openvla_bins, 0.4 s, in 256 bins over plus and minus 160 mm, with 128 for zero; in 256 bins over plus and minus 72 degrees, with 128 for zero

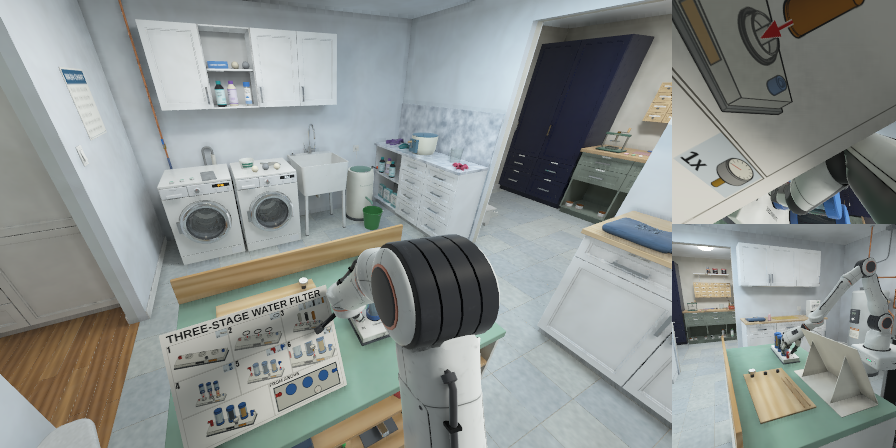R 73 306 914, 45 66 60, -39 -46 80, 19, tips 22 38 177, 22 95 178, 9 61 105, -14 57 94, -31 56 85. Base. Camera 1644, 0 -88 -48

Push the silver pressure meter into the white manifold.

133 102 115 130 134 138 68 128 118 128 128 138 128 128 128 128 128 128 128 128 128 128 128 128 128
